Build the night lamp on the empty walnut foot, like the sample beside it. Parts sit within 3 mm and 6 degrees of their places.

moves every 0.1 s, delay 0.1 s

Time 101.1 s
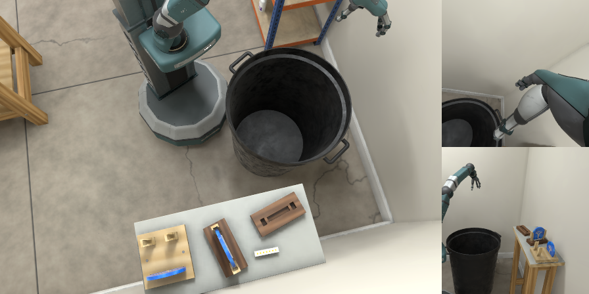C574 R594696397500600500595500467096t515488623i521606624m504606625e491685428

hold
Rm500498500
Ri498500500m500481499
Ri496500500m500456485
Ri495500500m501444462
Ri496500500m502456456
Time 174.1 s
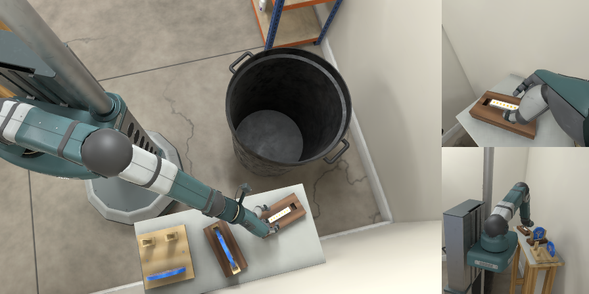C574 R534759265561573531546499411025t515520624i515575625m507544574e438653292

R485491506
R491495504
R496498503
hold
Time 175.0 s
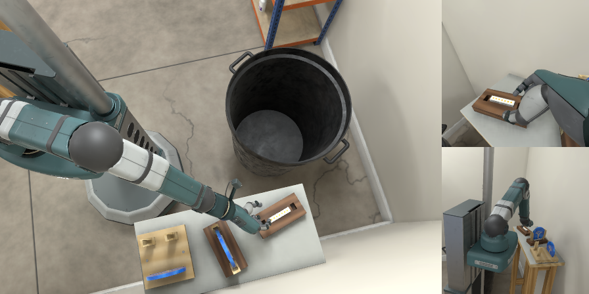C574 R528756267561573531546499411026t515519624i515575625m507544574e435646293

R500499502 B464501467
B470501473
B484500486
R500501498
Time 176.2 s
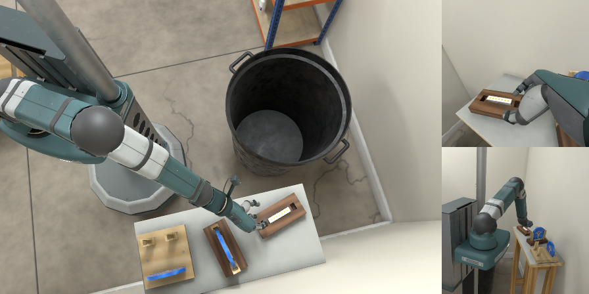C574 R526755268563573526538499408026t515519624i515575625m507544574e436646301

R487477494491489515500
R484472492489486520500
R482471491488483522500
R481471490489480523500
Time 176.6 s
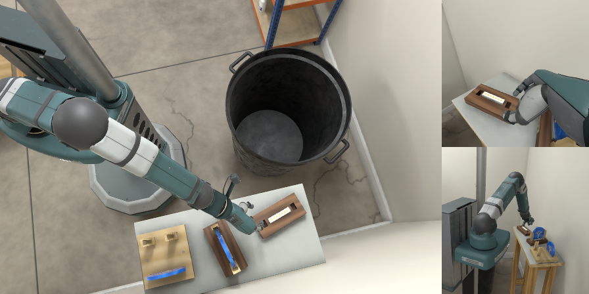C574 R520747265542588523552498415026t515519624i515575625m507544574e430636302

R480473490490479524500
R479476489492478523500
R478481489493477522500
R478485489495475521500
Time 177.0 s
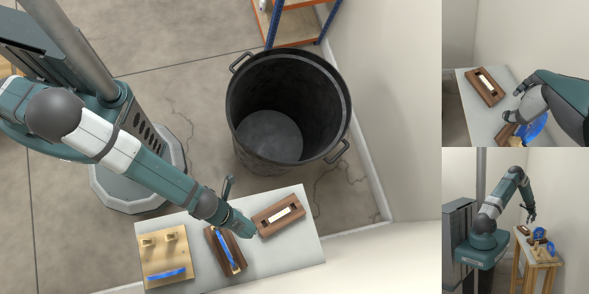C574 R510736261504599516575508434026t515519624i515575625m507544574e423628302

R477487489496474521500
R476490489498474520500
R476495489500474519500
R475498489501473518500
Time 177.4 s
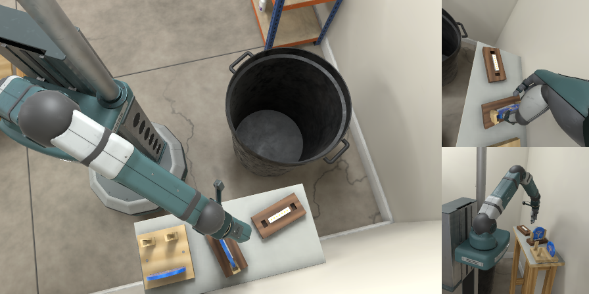C574 R499731256470595505588530464026t515519624i515575625m507544574e422628300

R474500490503472517500
R474500491505471517500
R474501492507471516500
R474501492508472514500
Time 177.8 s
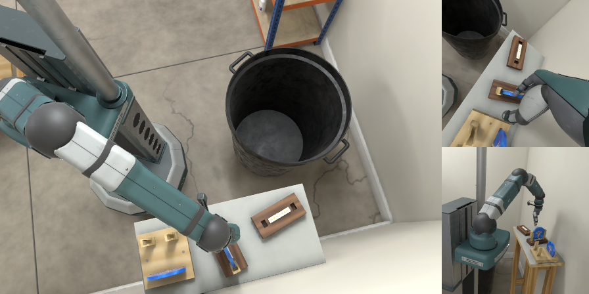C574 R487730251447585491585553502026t515519624i515575625m507544574e423632296

R473501493509472512500
R473501494511472511500
R474502495513472511500
R475502496515472510500
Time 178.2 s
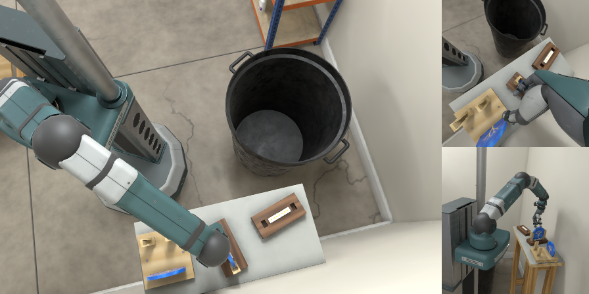C574 R475730248439576477564564542026t515519624i515575625m507544574e424637292

R475503498516472509500
R475503499517473507500
R476505500519474506500
R477506501520475505500
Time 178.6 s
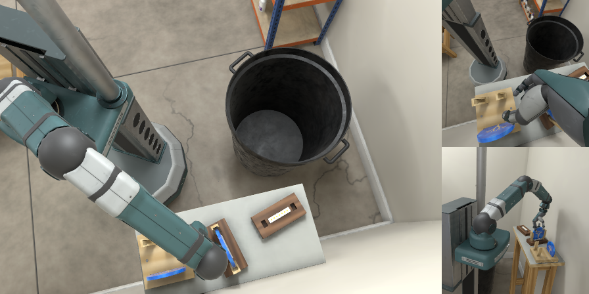C574 R464731246441575470531556577026t515519624i515575625m507544574e425641288

R478507502521476503500
R478507503522477502500
R479509503524478501500
R480511503524480500500
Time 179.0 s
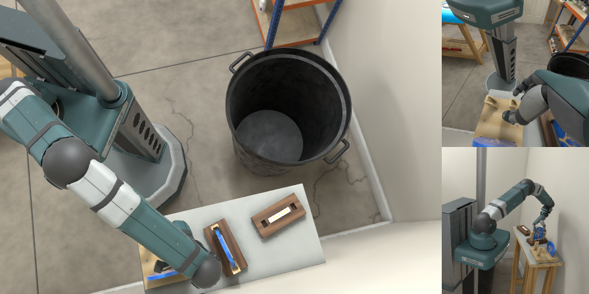C574 R455734247448582474497529596026t515519624i515575625m507544574e425646284

R482520502519485499500
R484527502513491499500
R488526501506497499500
R492519500502500500500
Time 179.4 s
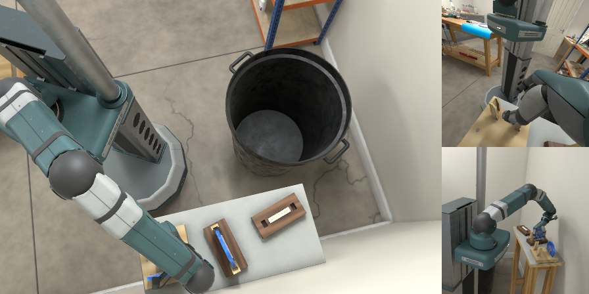C574 R447742248454588487475501597026t515519624i515575625m507544574e425653280

R496510500
hold
hold
hold
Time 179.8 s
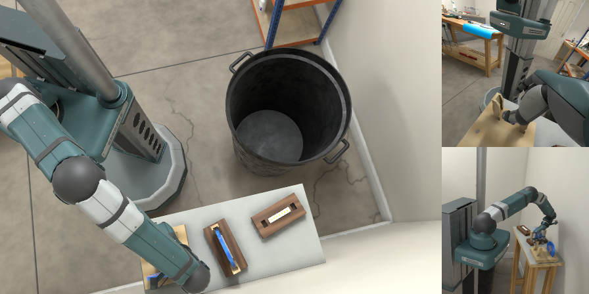C574 R445748248454588489475499597026t515519624i515575625m507544574e425655278

R500500500
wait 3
R496506499
R493513498500501499500
R491516498500501499500
R490516498500501499500t500503500i500496500
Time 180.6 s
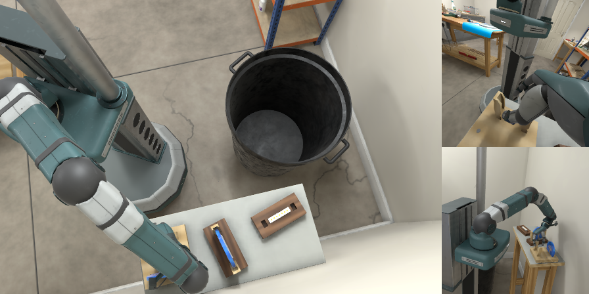C574 R443751247454588489476500597026t515519624i515575625m507544574e424656278

R491516498500502499500i500497500m500500499
R492514498i500497500m500500501
R493512499t500503500i500498500m500500499
R494510499500501500500t500499500i500499500m500500501
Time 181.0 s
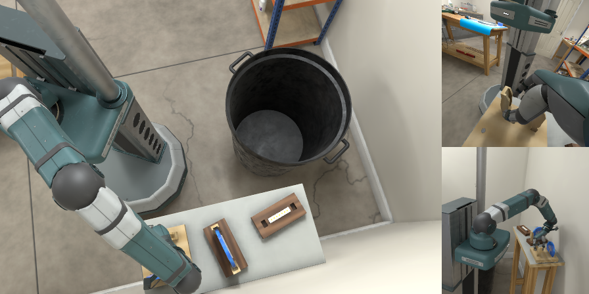C574 R440757247455589490478500597022t515521624i515572625m507544573e423659275

Rt500502500i500498500m500500499
R499502500t500500501i499500500m500500501
Rt500504500i500495500
Rt500505500
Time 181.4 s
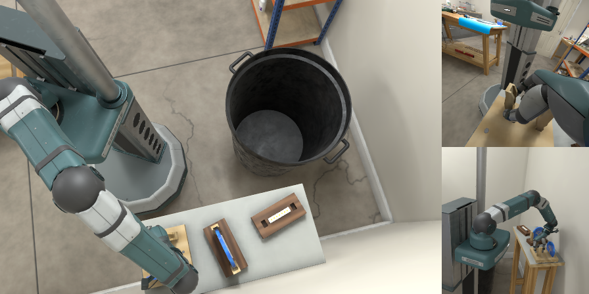C574 R438760246455589491479500598020t515522624i515571625m507544573e423660274

Rt500506500i500495500
Rt500505500i500495500
Rt500504500i500495500
Rt500505500i500495500
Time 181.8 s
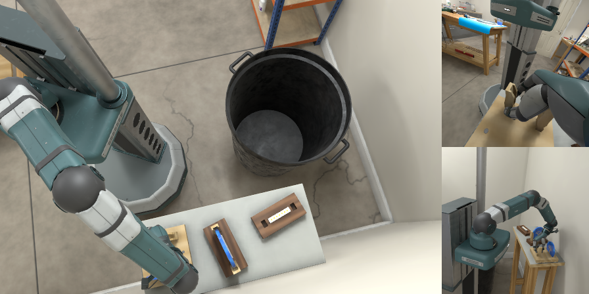C574 R438760246455589490479500598012t515528625i515566625m507544574e423660274

Rt500501499i500498499
Rt500502499i500497499m500500498
R500498500t500502499
R500492500i500498499m500500497
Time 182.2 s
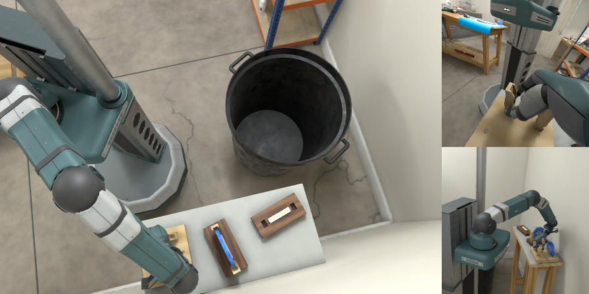C574 R438760246455589490479500598011t515528624i515564625m507544574e423660274

R500485500
R500480501
R501479503
R504483515500497500500
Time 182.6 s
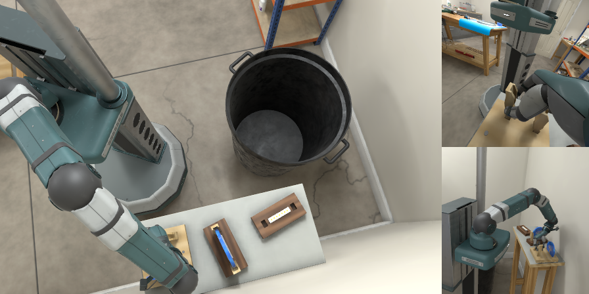C574 R438755246455589490478500598011t515528624i515564625m507544571e422656275

R508488527500494500500
R509491534500492500500
R508492534500492500500
R505494526501493500500
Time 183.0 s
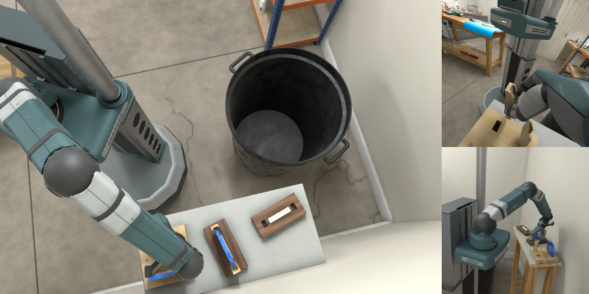C574 R441749256456589486471500596011t515528624i515564625m507544571e424648282

R502496518501495500500
R500498508
hold
R499500499
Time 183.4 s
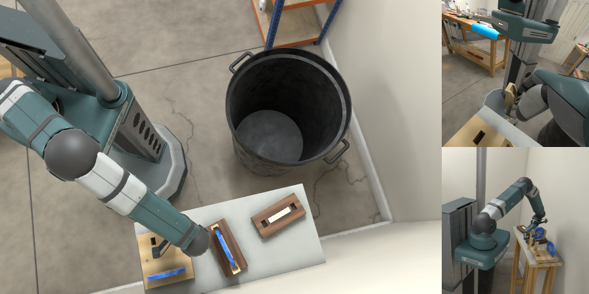C574 R443747265457589483463500593011t515528624i515564625m507544571e426643288

hold
B499500499
B491500492
B476500478
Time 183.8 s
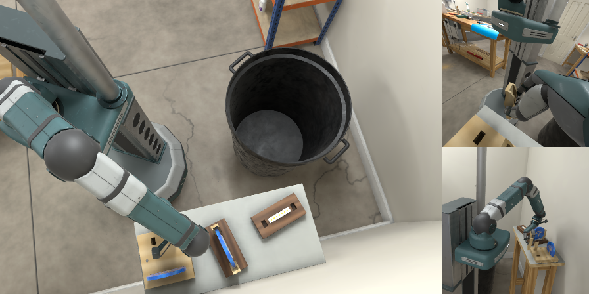C574 R443747265457589484464500593011t515528624i515564625m507544571e426643288

R500499502 B460501463
R500499503 B450502453
B449503452
B456502459
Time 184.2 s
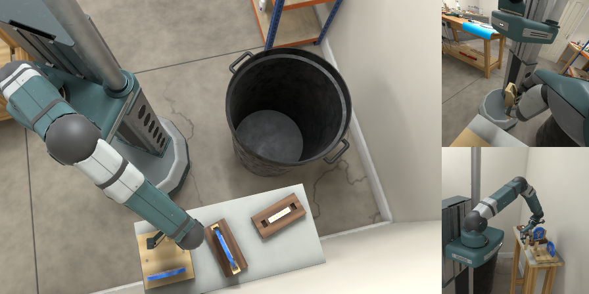C574 R441747273456589487472500596011t515528624i515564625m507544571e426643298

B469501472
B485501486
R500500499
hold
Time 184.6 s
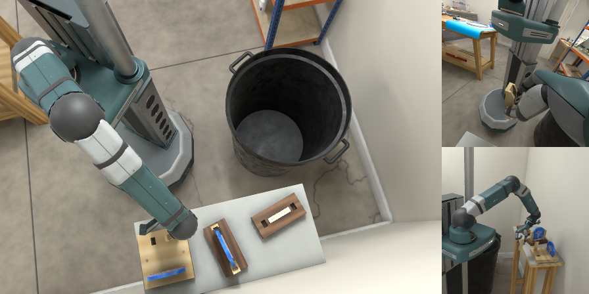C574 R438747280455589491481500598011t515528624i515564625m507544571e426643306

hold
hold
hold
hold
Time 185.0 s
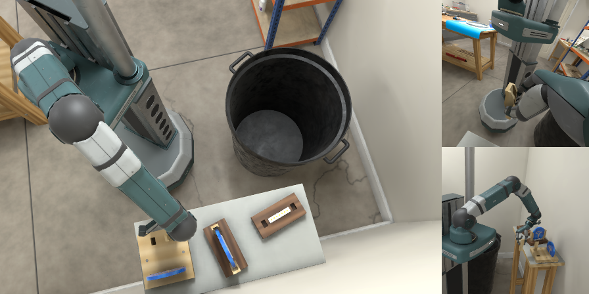C574 R438747280455589491481500598011t515528624i515564625m507544571e426643306

hold
hold
R502499500495504501500
R505499500490508502500
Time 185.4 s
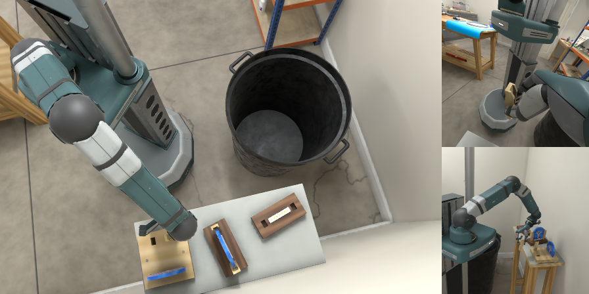C574 R438747280455589491480500598011t515528624i515564625m507544571e426643306

R509499500484512503500
R512499500480516503500
R515498500478519502500
R518499499478521501500
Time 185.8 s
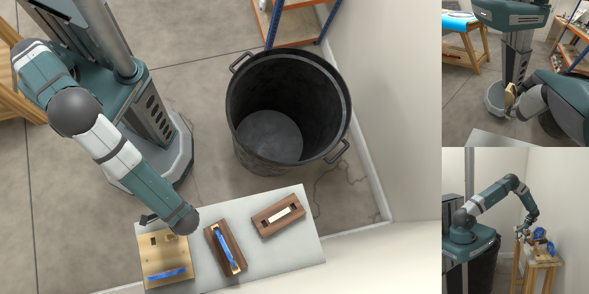C574 R442747279449584481497521598011t515528624i515564625m507544571e426640309

R521498497478523500500
R523498497479524498500
R525498496480525497500
R528498496482526496500
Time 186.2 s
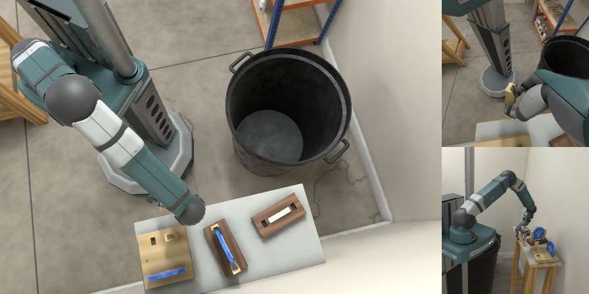C574 R452746278440576474532553579011t515528624i515564625m507544571e427635314

R531498495483526494500
R533498495484526493500
R535497495485527491500
R537497495487527490500
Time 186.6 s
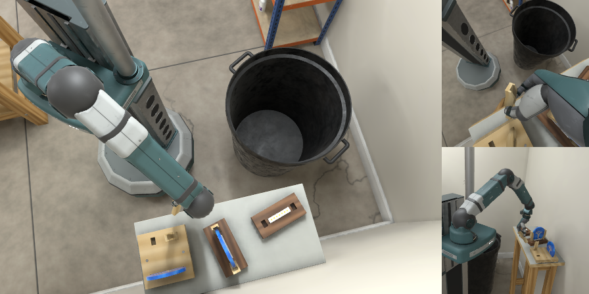C574 R466745277437575480562564545011t515528624i515564625m507544571e429634317

R538497496489528489500
R540497497490528488500
R540496499491528486500
R540496500493528485500
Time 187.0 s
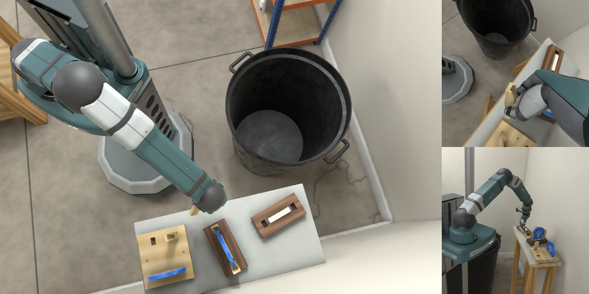C574 R481744276442581491580559510011t515528624i515564625m507544571e430635319

R541497501495527484500
R542497500496527483500
R544497500498526482500
R546497500500526481500
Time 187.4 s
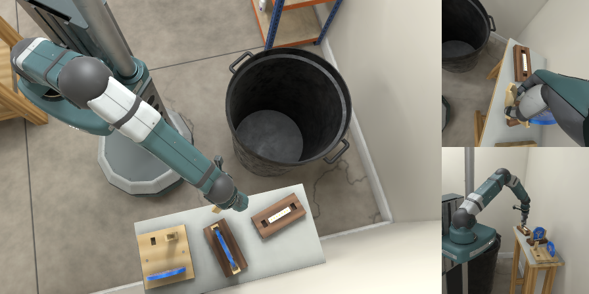C574 R500743276461592504587538470011t515528624i515564625m507544571e433635321

R547498500501525481500
R549498499503524480500
R549498498504522480500
R549498498505520480500
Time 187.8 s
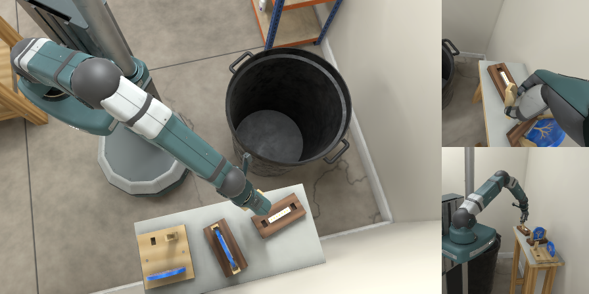C574 R521742276491598515578516439011t515528624i515564625m507544571e437640323

R549499497506519480500
R548501497507518481500
R544505497507516482500
R538511498507513484500
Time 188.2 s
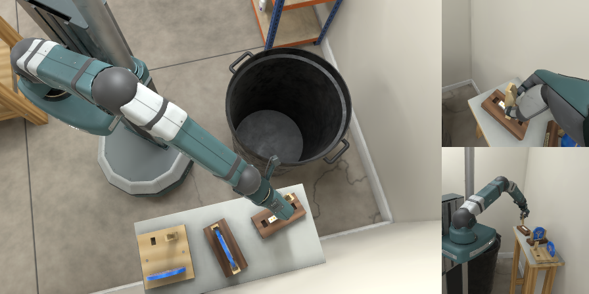C574 R546741275528594522557502418011t515528624i515564625m507544571e445653323

R524518498505509489500
R512522499502504494500
R503521500
R500516500
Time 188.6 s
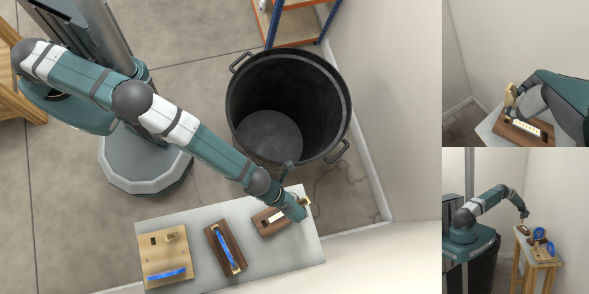C574 R556748274542588524549501413011t515528624i515564625m507544571e448662322

R499509500500500499500
R499504500
hold
hold
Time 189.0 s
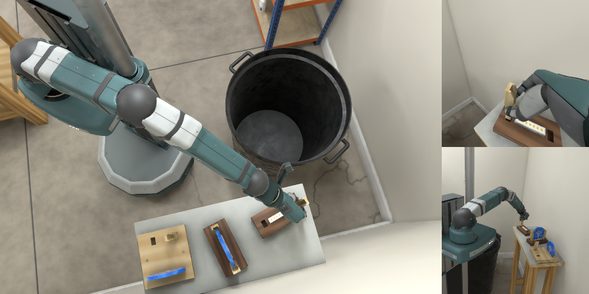C574 R556752274543587523548500412011t515528624i515564625m507544571e448665322

R500500500
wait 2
R500499500500500500500
R499500500
R499502499
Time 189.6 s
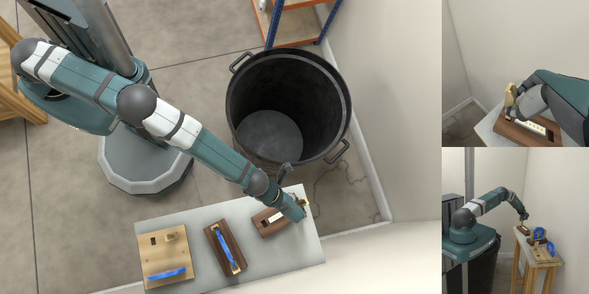C574 R556752274543587523548500412011t515528624i515564625m507544571e448665322

R499505499
R499507499
R499508500
R500508500
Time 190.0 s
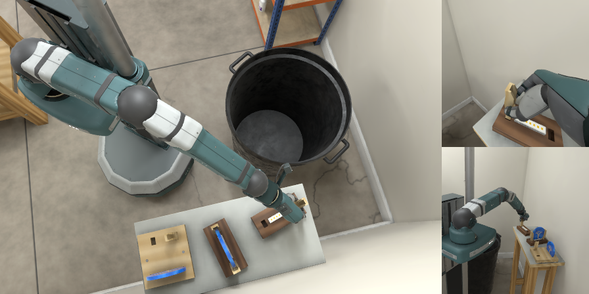C574 R556754274543587523548500412011t515528624i515564625m507544571e449667322

R500508500
hold
hold
hold
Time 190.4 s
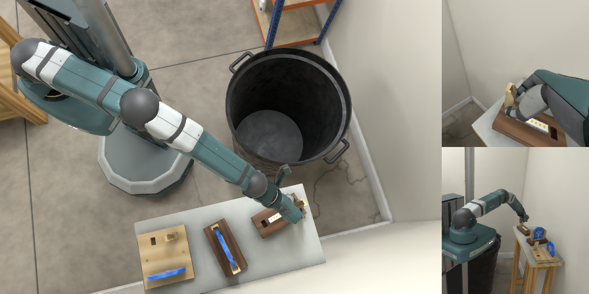C574 R556757274543587523548500412011t515528624i515564625m507544571e449669321

hold
R500503500
R500505500
R499505500
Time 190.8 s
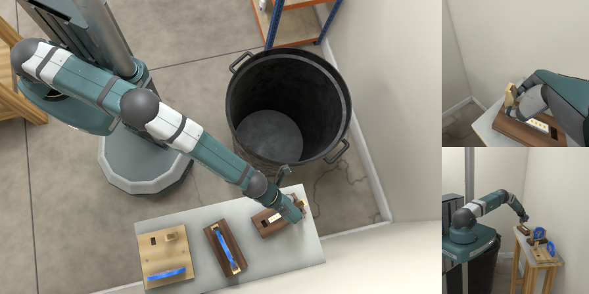C574 R556758274543587523548500412011t515528624i515564625m507544571e449669321

R499504500
hold
R500501500i500499500m500500499
Rt500501500
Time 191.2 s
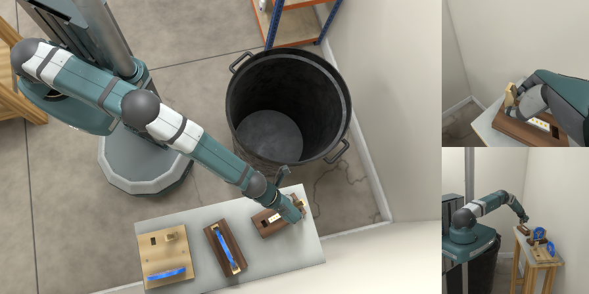C574 R555759273543587523548500412011t515528624i515564625m507544571e449671321

Rt500499500i500501500m500500501
Rt500496500i500503500m500500501
Rt500494500i500506500
Rt500493500i500508500m500500501
Rt500495500m500500502
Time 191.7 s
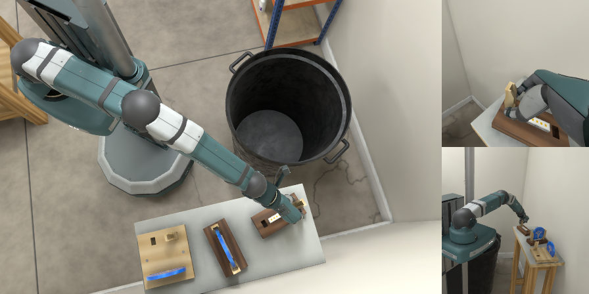C574 R555760273543587523548500412015t515525624i515567625m507544572e449671321

hold
R499498500
R496491498500501500500
R491483496t500498500i500502500m499500501
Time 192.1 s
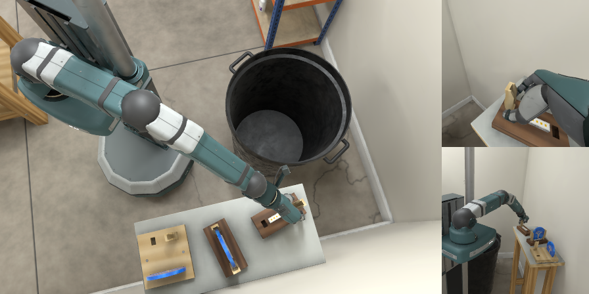C574 R555759273543587523548500412023t515521624i515573625m507544573e449669321

R482478496500502500500
R474477498500502500500i500502500
R463480503500502501500
R454485508501503501500
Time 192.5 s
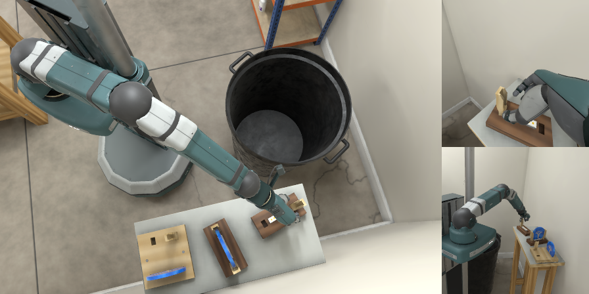C574 R548751272544587522546499411025t515519624i515575625m506544574e446658321

R449487512
R448487513500502500500
R448487514500502500500
R449488515501502501500
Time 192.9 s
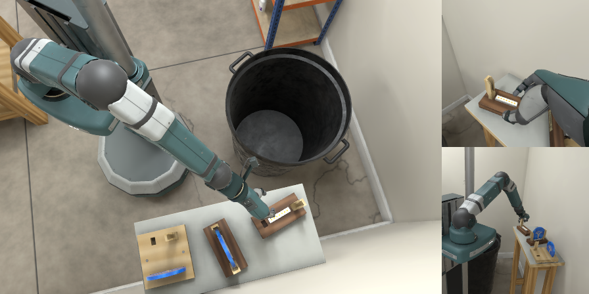C574 R528745276545587520542499409026t515519624i515575625m506544574e436638323

R450488516501502501500
R451488516500502501500
R454488516500502501500
R460490515501502501500
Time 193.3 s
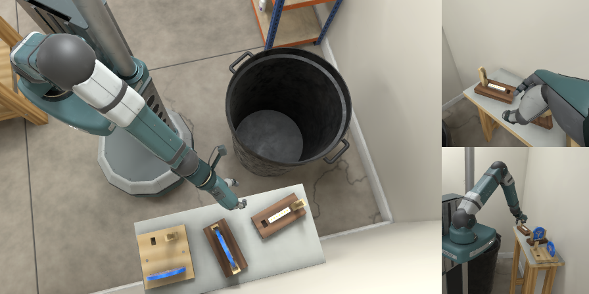C574 R506739283545587519539499408026t515519624i515575625m506544574e426624327

R470493511501502500500
R480495508
R491498504
R497499501
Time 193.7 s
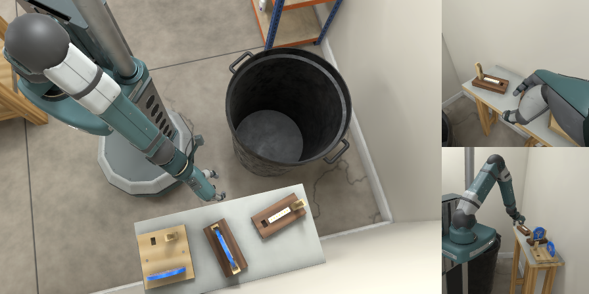C574 R493736288546587518536500407026t515519624i515575625m506544574e418617330

R500500500
hold
R500500500500500500500 B501500499
B509500494
R500500500 B523500484
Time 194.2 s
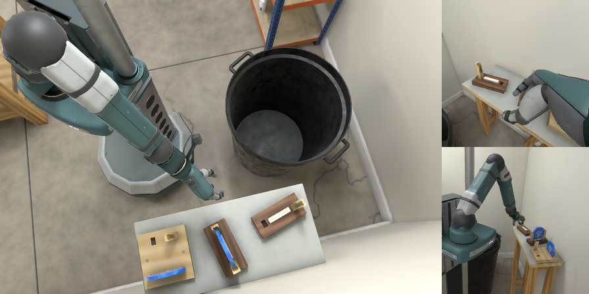C574 R492736288546587518536500407026t515519624i515575625m506544574e418616331

B538499468
R497500496 B549497453
B555496448
B555496452
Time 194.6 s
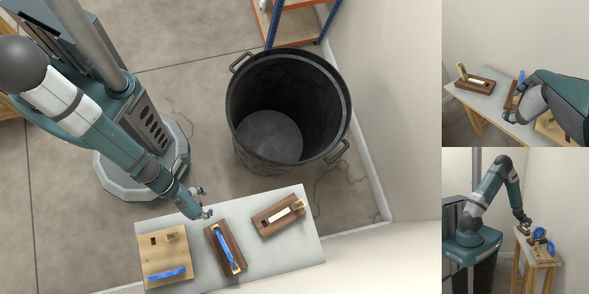C574 R481736270546587515532500405026t515519624i515575625m506544574e408616316

B550496458
B539496467
B524497478
hold
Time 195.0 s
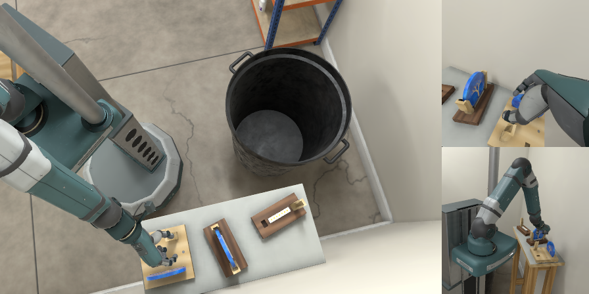C574 R457736241548587510521500402026t515519624i515575625m506544574e391616295

R503500503
R502500502
hold
hold
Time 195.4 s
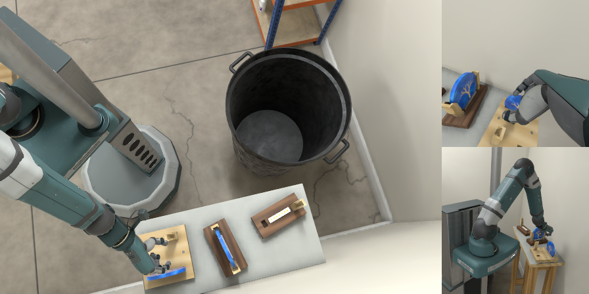C574 R455736239548587509519500402026t515519624i515575625m506544574e390616293

hold
hold
hold
hold
